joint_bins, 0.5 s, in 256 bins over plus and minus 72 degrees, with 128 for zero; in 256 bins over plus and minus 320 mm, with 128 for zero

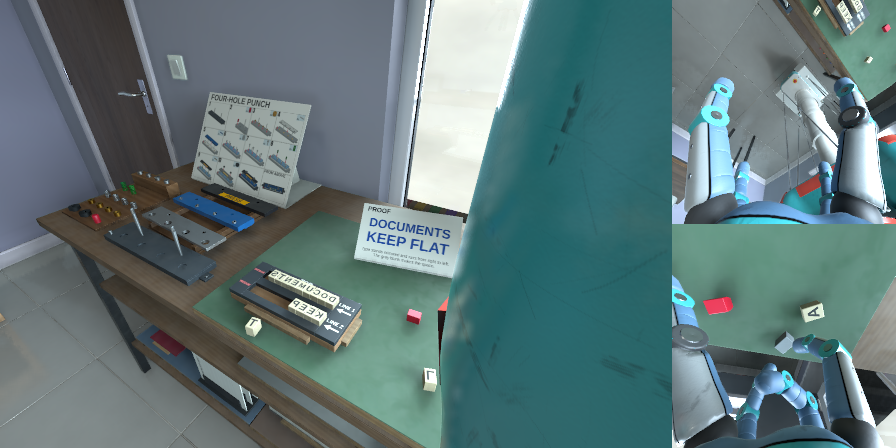R joints -48 25 37 97 49 -75 80, -31 -613 71, -1 -1 -100, -57 -82 1, 73, tips 0 -104 100, 22 0 123, 0 -17 79, -21 0 123. L joints 103 16 -68 89 -78 95 4, 348 -67 477, 0 0 -100, 0 -100 0, 126, tips 0 73 123, 73 0 123, 0 -73 123, -73 0 123. Torso joints 650. Base. Head -60 32. Camera 120 -78 466, 42 -73 -53, -87 -50 0

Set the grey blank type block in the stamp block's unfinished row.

131 127 126 120 127 133 124 147 128 128 128 128 128 128 128 128 128 128 128 128 128 128 128 128 128 128 128 255 128 128 128 128 128 128 128 128 128 128 128 128 128 128 128 128 128 128
